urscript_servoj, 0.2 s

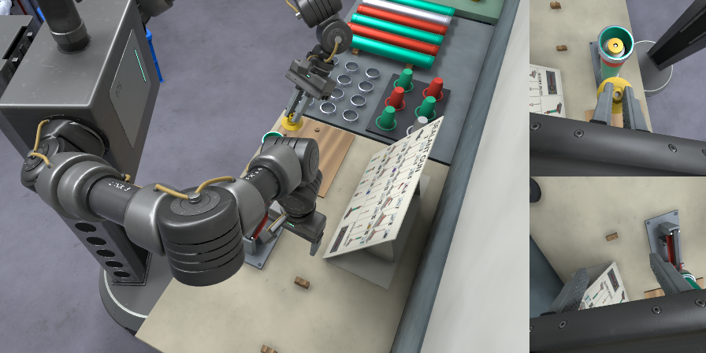R joints 117 33 -124 110 -66 15 104, 502 -265 266, -1 0 -100, -87 50 1, 85. L joints 115 14 -118 87 -44 55 -137, 495 29 352, -41 -40 -82, -69 72 0, 14. Torso joints 721. Base. Camera 472 -694 1109, -4 58 -82, 100 4 -2
servoj([2.0448, 0.5838, -2.1573, 1.9280, -1.1462, 0.2668, 1.8094]) # right
rq_move(58) # right
servoj([2.0132, 0.2363, -2.0584, 1.5180, -0.7673, 0.9616, -2.3896]) # left
rq_move(222) # left
set_torso([0.721])
set_base([0.000, 0.000, 0.0000])

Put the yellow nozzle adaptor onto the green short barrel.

servoj([1.9681, 0.6894, -2.1900, 1.8631, -1.1425, 0.1894, 1.5672]) # right
servoj([2.0658, 0.1331, -2.0676, 1.4330, -0.7747, 1.0808, -2.4445]) # left
rq_move(234) # left
set_base([0.000, 0.000, 0.0003])
